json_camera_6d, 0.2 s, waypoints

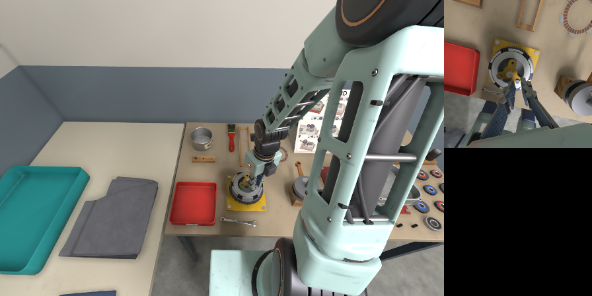R 124 130 712, 0 63 77, 88 -37 31, 16. Base. Camera 753, 0 -63 -77
{"arm": {"position": [0.124, 0.130, 0.712], "rotation": [-0.478, -0.681, 0.555, 0.878, -0.368, 0.306], "gripper": 0.016}, "base": [0.000, 0.000, 0.000]}

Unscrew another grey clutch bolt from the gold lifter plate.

{"arm": {"position": [0.121, 0.130, 0.711], "rotation": [-0.027, -0.774, 0.632, 1.000, -0.019, 0.020], "gripper": 0.016}, "base": [0.000, 0.000, 0.000]}
